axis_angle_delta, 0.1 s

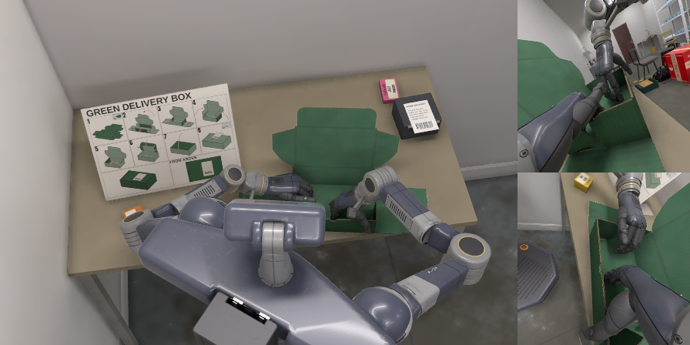R 445 13 835, -12 -28 -95, 9 95 -29, 96, tips 15 -8 123, 21 106 124, 4 106 125, -12 107 121, -28 103 103. L 434 166 818, 14 -48 -87, -61 65 -46, 0, tips 56 -103 75, 21 -67 125, 4 -68 125, -13 -68 122, -33 -67 109. Base. Camera -422 -305 2539, 44 31 -84, 52 -85 -5

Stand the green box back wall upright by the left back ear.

right position: 0.0 -0.2 -1.1; rotation: -0.93 0.36 -0.08 2.6; thumb: -0.1 0.0 0.0; index: 0.0 0.0 0.0; middle: -0.4 2.0 -0.5; ring: 0.0 0.1 0.0; little: -0.1 0.2 -0.2
left position: -0.9 -0.7 -1.1; rotation: -0.44 0.46 -0.77 2.6; thumb: 0.0 0.0 0.0; index: 0.0 0.0 0.0; middle: 0.0 0.0 0.0; ring: 0.0 0.0 0.0; little: 0.0 -0.4 0.0
base: 0.0 0.0 0.0
